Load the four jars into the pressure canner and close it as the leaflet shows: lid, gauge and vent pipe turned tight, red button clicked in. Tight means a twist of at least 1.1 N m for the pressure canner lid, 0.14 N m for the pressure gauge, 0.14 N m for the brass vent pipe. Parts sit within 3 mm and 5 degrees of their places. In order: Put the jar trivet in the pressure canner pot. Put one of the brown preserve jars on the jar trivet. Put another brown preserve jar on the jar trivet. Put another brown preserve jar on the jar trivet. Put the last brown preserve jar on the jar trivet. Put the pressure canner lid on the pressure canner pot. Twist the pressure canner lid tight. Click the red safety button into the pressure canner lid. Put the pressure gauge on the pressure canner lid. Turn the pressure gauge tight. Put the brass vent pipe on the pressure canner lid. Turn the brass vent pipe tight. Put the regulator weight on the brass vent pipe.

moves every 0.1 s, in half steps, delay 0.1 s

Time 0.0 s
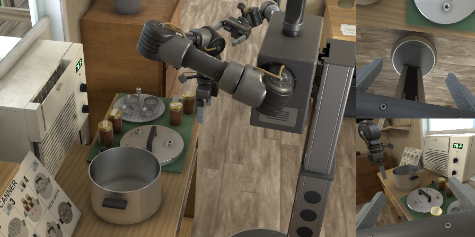C534 R546735748434512426425487565110e640762776 L526765653500600500528500596110e484674615

hold
R500496500 L500496500
R500482500e500484500 L500484500e500484500
R500466500e500466500 L500466500e500466500
R501454497e500454500 L502452499e500454500
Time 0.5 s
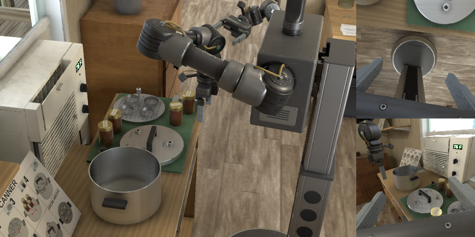C534 R546733748434511426425487565110e640761776 L526763653500600500528500596110e484673615

R501446497e497452503 L501444497e501446497
R500446500e497452503 L499448498e501448497
R500452500e499454503 L500454500e500452500
R500458500e502458499 L500458500e500458500
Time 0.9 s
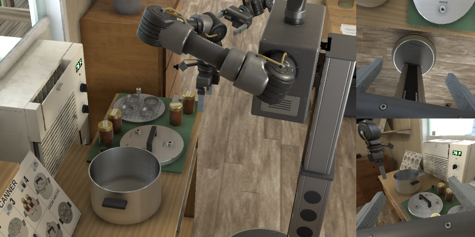C534 R546722748434512426425487565110e640751777 L526752652500600500528500596110e484662614

R500460500e502458499 L500460500e500460500
R500460500e500458500 L500460500e500460500
R499462498e501460497 L500464500e499464503
R499474498e502466495 L500474500e497474503
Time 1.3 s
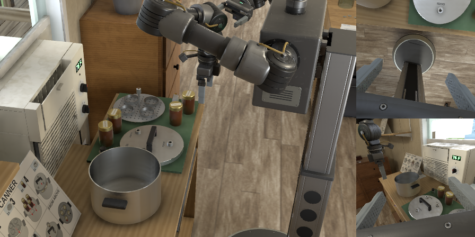C534 R546713748434512426425487565110e640742777 L526743653500600500528500596110e484653614

R500490500
hold
hold
hold
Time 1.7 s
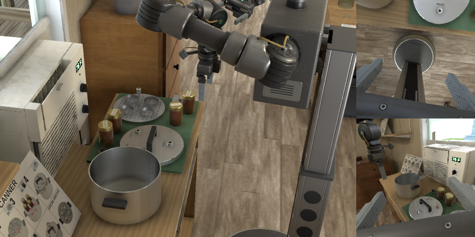C534 R546711748434511426425487565110e641738776 L526741653500600500528500596110e484650615

hold
hold
B500500503
B500500508
B500500516
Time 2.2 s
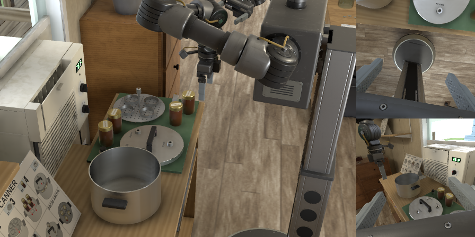C534 R545711748434511426425487565110e639738776 L526741652500600500527500596110e484650614

B500500525
L498500496 B500500533
R499498496 B500500539
B500500546
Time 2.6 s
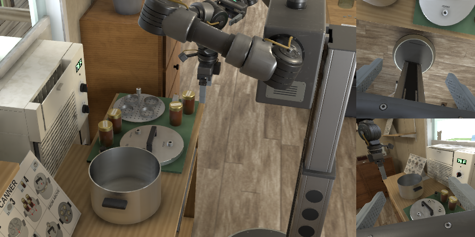C534 R539711744439511422421487560110e631738778 L525741647500600500521500598110e486650606

R499500498 B500500553
B500500558
B500500563
R500498498 L502498498 B500500569
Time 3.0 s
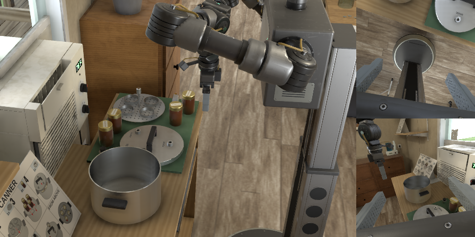C534 R524711732452511413412487547110e610738781 L526741635500600500505500600110e493650588

B500500572
B500500576
R500500498 B500500578
B500500582
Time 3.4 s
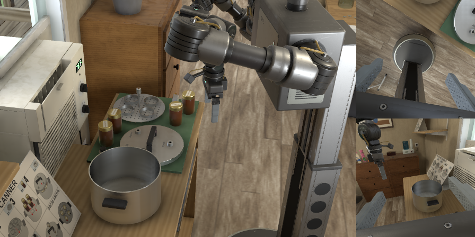C534 R506711712472512405404487527110e579738779 L529741618500600500484500599110e508650565

B500500583
B500500583
B500500583
B499500582
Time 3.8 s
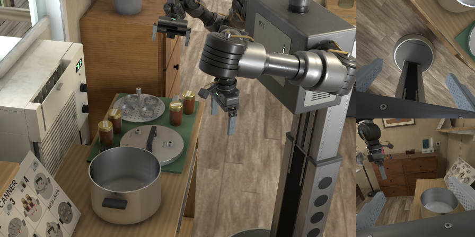C534 R492711685497511401401487502110e546738768 L538741600500600500460500591110e530650544

B499500580
B500500578
B500500576
B500500571
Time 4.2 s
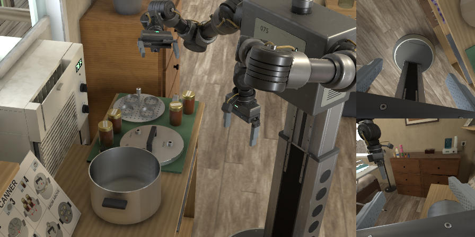C534 R486711657521512403403487478110e518738750 L551741585500600500439500579110e557650529

B500500567
B500500562
B500500557
B500500549
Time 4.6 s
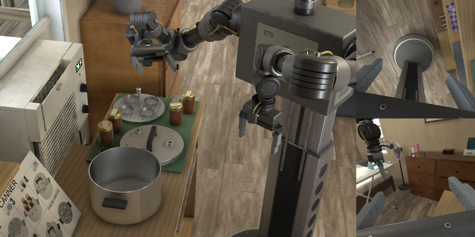C534 R486711629542512410411487456110e494738726 L566741574500600500422500563110e587650520

B500500543
R500500503 L499500501 B500500536
B500500528
B500500521
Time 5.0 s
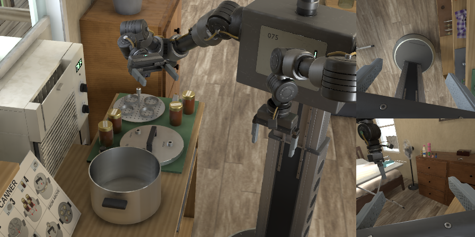C534 R488711616552512415416487447110e487738715 L574741570500600500416500554110e598650519

B500500514
R500500503 L498500501 B501500506
B507500507
R498500501 B519500517
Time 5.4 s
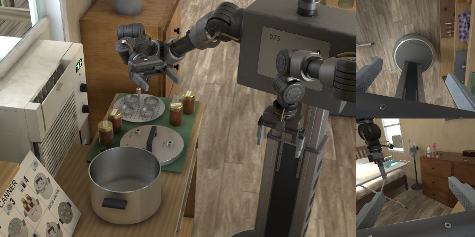C534 R489711611556512418419487443110e484738710 L577741569500600500413500550110e604650519

B534501530
R495502484 L498504487 B546502540
B554502547
R500502486 B559503550
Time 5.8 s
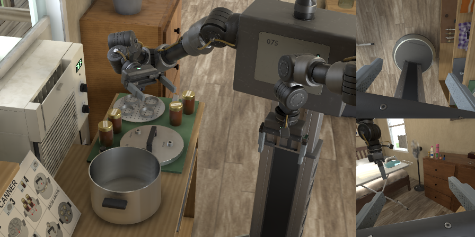C534 R486711592562511423424487437110e473738688 L577741557500600499409500543110e607650508

L503500498 B558503550
B552502545
B543502537
B532501528
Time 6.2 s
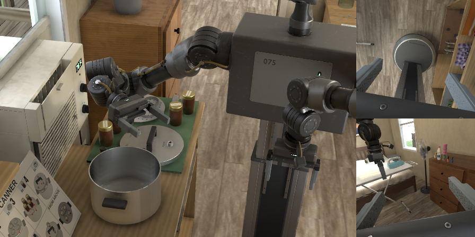C534 R484711549573512433434487426110e457738645 L579741529500600500404500529110e617650487

B519501515
R500498511 L499498507 B505500502
B500500493
B499500485
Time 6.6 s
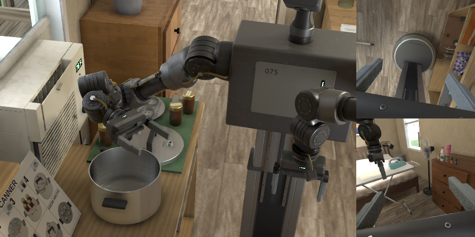C534 R485711535577512437438488422110e453738630 L581742519500600501403500523110e621650480

B499500477
R498502494 B500500469
B501500462
B500500455
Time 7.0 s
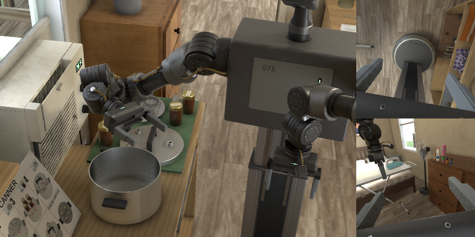C534 R481711545571512431432487428110e457738643 L575741521500600500405500531110e609650478

R500498504 B500500447
L499498507 B500500441
R500498504 B500500437
R500500500 B500500432
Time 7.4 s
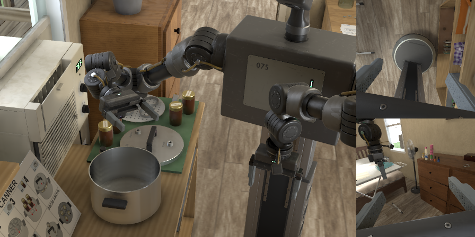C534 R473711564559511420421487440110e466738665 L562741525500600500411500547110e588650476

B500500427
R500500500 B500500424
B500500421
L500498503 B500500420
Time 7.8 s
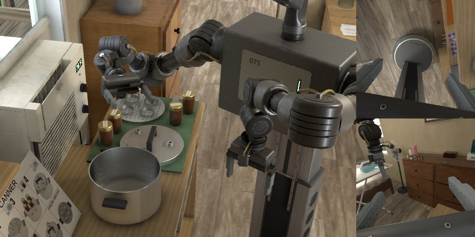C534 R468711586542512410411487456110e479737685 L548741531500600500422500563110e566650478

B500500418
B501500417
B501500418
B500500419
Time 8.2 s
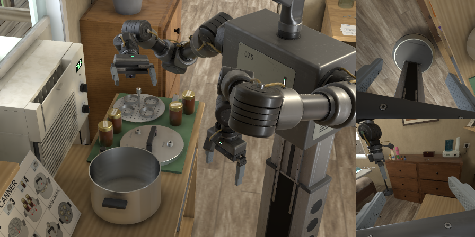C534 R468711617519511402403487480110e503737709 L532741543500600500440500580110e537650486

B500500421
B500500424
B500500428
B500500432
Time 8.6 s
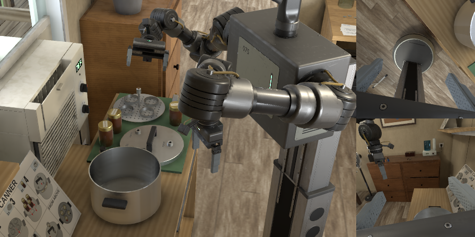C534 R476711645495511401401487503110e532737726 L520741558500600500461500592110e511650502

B501500436
B501500443
B500500448
R500500498 B500500455
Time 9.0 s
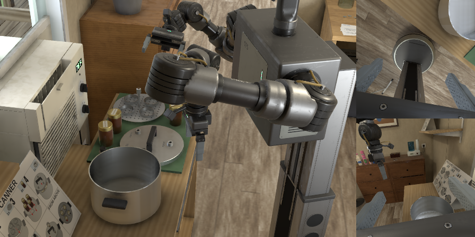C534 R487711665476511404403487523110e557737734 L513741572500600500480500598110e493650518

L502500498 B500500462
B500500469
B500500478
R498500496 B500500485
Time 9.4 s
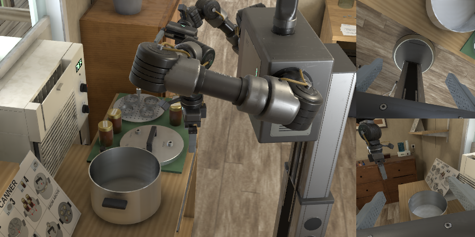C534 R496711678464511408407487535110e575738737 L510741581500600500492500600110e483650532

L500500496
hold
hold
hold
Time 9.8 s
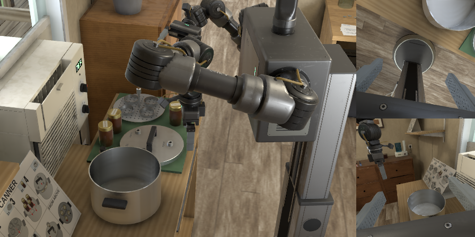C534 R497711679462511408408487537110e577738737 L510741582500600500494500600110e483650533

hold
hold
R493518519504504498460e513486509 L496500494500498500500e502492494
R485538537509508493460e530466522 L491500489500494500500e505484488
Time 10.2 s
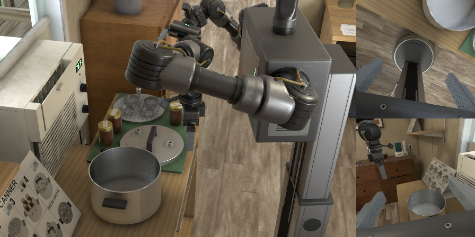C534 R497711679462512408408487537110e577738737 L510741582500600500494500600110e483650532

R479558558513514491460e532458525 L484500479500490500500e508478475
R474570572517518489460 L477500470500486500500e507486461
R472576578519520486466 L471498458500482500500e505496443
R468580581519520484500e518452527 L466500449500478500500e507502433
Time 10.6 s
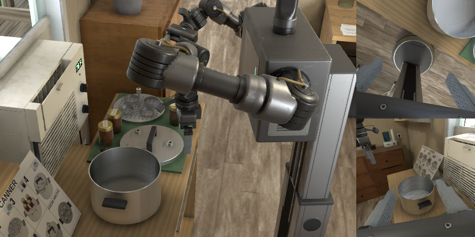C534 R491726694453526416412490546056e583729742 L505741576500600500484500599110e484647524

R468582581519520484500e514450527 L465502437500476500500
R471582585519520484500 L464500431500474500500
R471580587517522483500 L466498425500472500500
R471582587517522483500 L467500418500468500500
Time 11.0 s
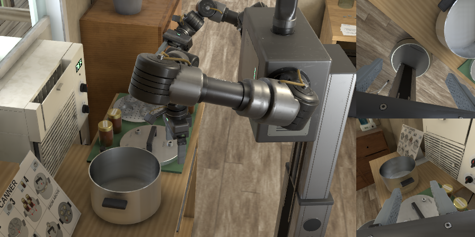C534 R486741710446539425417493556050e584722746 L498741564500600500468500595110e486648512

R471582585517522483500 L471500414500468500500
R471582585517522483500 L475500410498468500500e543490412
R469580585516522481500 L481500409498468500500e548482424
R471580587516522481500 L485500411500468500500e552488424
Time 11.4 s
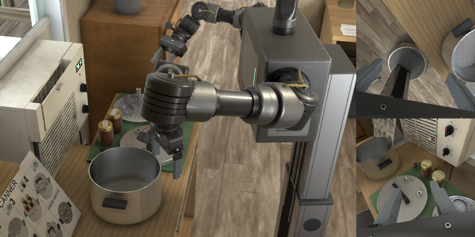C534 R479760730442555441427496568050e578716750 L492741544500600500445500583110e496647488

R471580589514524481500 L491500414500470500500
R473580586514524481500 L495500418500472500500
R471580583512522481500 L500500424498474500500
R468580577512522481500 L502500432498476500500
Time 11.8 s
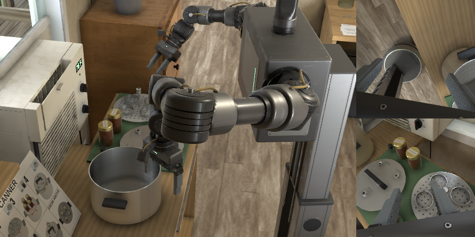C534 R474775745442567454437499577050e571713752 L491741528501600500430500572110e504648476

R463582561511520483500e427516492 L503500444498480500500
R461580543509516487500e424532484 L504500454500484500500
R463564519505510492500 L505500467500488500500
R470542502 L504500478
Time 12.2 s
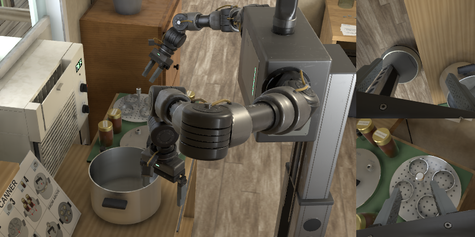C534 R467792757445576465446500584050e556716750 L491741517500600500421500561110e513651466

R484522495
hold
L500498500500498500500
hold
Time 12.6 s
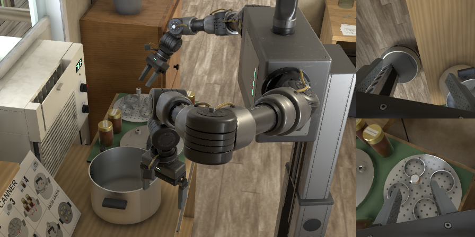C534 R465796757445576466447500585050e550719748 L492741515500600500420500560110e515651463

hold
R487516491
R475532484
R468540480
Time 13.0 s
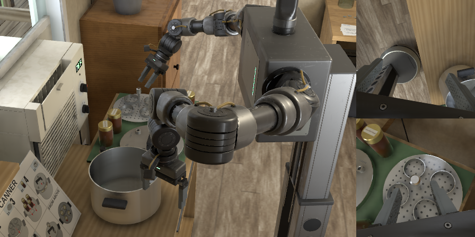C534 R462799755445576466447500585050e547721746 L492741515500600500420500559110e516651463

R468538482
R475532484
R483522489
R494510496 L502500500
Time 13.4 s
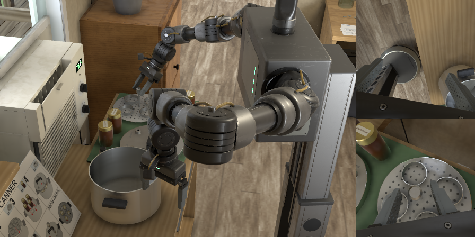C534 R457805752445576466447500585050e541724743 L492741515501600500420500559110e516651463

R498502498
hold
R500500500500500500460
R500500500500500500460
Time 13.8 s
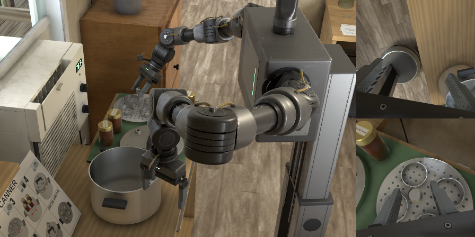C534 R457806752445576466447500585048e539725742 L492741515500600500420500559110e516651463

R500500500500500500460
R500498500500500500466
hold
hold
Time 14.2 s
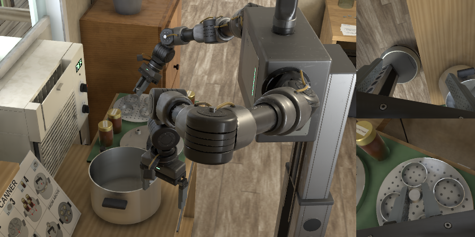C534 R456806752445576466447500585021e539725742 L492741515501600500420500559110e516651463

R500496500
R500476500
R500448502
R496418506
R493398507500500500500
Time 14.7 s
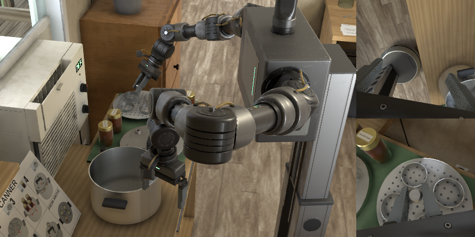C534 R456799752445577466447500585023e542723744 L492741515501600500420500559110e516651463

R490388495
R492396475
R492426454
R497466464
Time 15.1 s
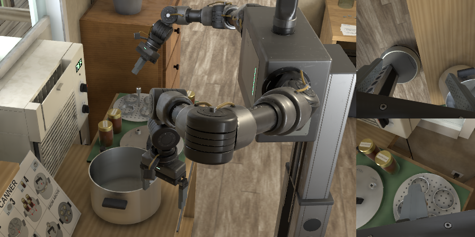C534 R454776748445577467447500585000e549711751 L492741515501600500420500559110e516651463

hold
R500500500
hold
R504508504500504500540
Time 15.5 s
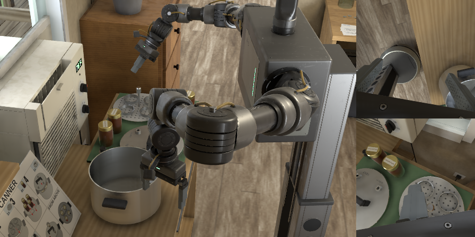C534 R454775746445577466447500585000e550711751 L492741515501600500420500559110e516651463

R513524511500510500540
R524542520500514500540
R530556528500520500538
R533562531500524500500
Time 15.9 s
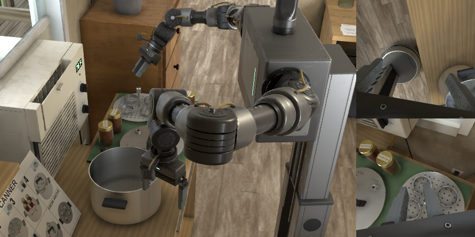C534 R457782749443577470454500589033e553713751 L492741515501600500420500559110e516651463

R533562531500524500500
R528554528500520500500
R522540520500516502500
R513524513502510500500
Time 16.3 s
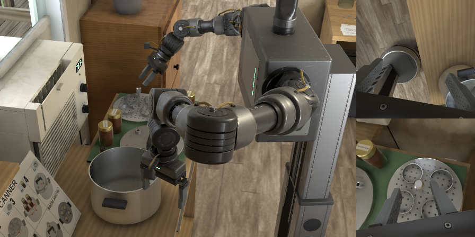C534 R463793755439577479468501595050e560719749 L492741515500600500420500559110e516651463

R506510505502504500500
hold
hold
hold
R486516495
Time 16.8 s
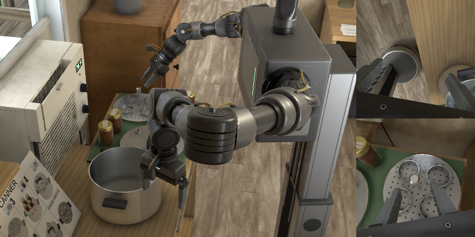C534 R465796756438577482471500596050e562721748 L492741515500600500420500559110e516651463

R473532490
R465540489
R465538491
R473532492
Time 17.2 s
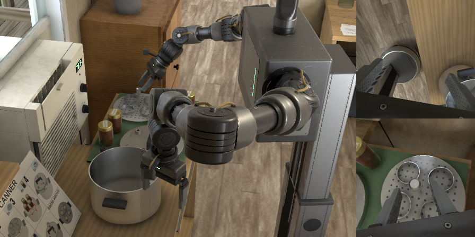C534 R460801755438577482471500596050e557725746 L492741515500600500420500559110e516651463

R483522493
R494510496
R498502500
hold
